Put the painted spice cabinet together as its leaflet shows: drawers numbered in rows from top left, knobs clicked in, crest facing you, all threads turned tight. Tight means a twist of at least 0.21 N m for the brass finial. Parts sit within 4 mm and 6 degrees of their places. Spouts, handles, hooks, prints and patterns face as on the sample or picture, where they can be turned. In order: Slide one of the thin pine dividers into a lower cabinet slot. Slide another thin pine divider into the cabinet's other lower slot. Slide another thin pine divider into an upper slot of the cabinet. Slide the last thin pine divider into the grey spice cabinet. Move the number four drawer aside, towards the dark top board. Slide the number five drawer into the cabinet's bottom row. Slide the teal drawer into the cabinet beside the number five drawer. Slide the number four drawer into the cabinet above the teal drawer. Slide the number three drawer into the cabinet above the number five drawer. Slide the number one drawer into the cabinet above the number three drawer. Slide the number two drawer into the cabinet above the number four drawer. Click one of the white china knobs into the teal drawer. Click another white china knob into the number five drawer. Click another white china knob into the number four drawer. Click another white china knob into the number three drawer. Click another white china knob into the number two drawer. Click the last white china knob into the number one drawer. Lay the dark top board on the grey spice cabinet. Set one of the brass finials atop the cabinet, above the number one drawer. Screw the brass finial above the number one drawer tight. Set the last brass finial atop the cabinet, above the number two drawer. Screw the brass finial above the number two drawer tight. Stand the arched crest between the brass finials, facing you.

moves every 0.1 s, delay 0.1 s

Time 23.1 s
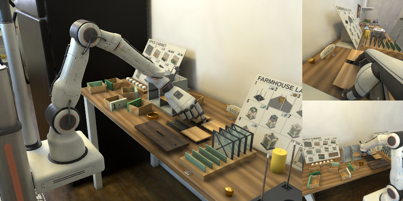C523 R552668590542586527554500416073t522502676i521630678m509562606r486557594l469556585e433556551

Rt501517501i501481501m500499495r500500496l501501496
Rt501519501i501479501r500500496
Rt501520500i501480500m500500495r500500496l501501496
Rm500500495r500500496
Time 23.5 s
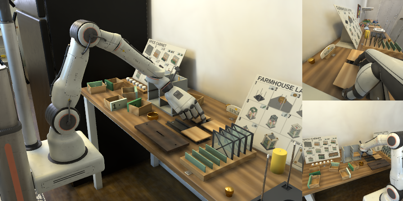C523 R552668590542586527554500416070t521504677i521629678m509561601r486557590l470557581e433556551

Rm500500496r500501496l501501497
Rm500500496r500501496l500501497
Rm500500496r500501496l500501497
R499497499m501500496r500501496l500501497
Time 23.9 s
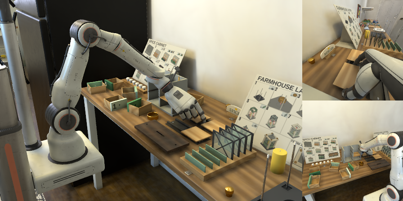C523 R552668590542586527554500416070t521504677i521629678m509561595r486558585l470558577e433556551

R499487499m500501496r500501497l500501497
R499474499
R493463494m500502498r499502498
R486458488500501500500
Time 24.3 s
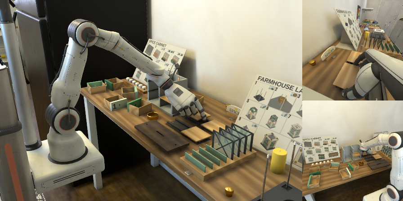C523 R552663590543586527554500416070t521504677i521629678m509562590r486559581l469559573e430554550

R481453484
R479453482
R478453481
R478452481500501500500
